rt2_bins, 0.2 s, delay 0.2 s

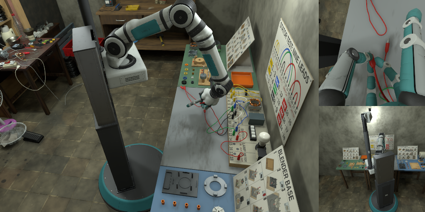R 468 -134 104, -15 55 -82, 29 -76 -57, 7, tips 0 -10 143, 97 -32 142, 8 8 145, -9 9 144, -90 -29 145. Base. Camera -13 -1097 1017, 17 74 -66, 96 -28 -7

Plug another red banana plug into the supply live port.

0 156 102 140 81 109 140 255 128 128 128 128 128 128 128 128 128 128 128 128 128 128 128 128 128 128
